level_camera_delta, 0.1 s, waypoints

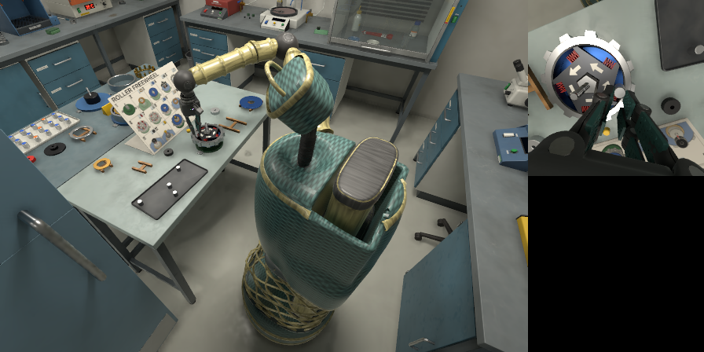R -315 727 969, 0 100 0, -88 0 -47, 17. Base. Camera 837, 1 74 68, 100 -2 0

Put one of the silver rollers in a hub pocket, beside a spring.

R501512500500500500493 B500500500
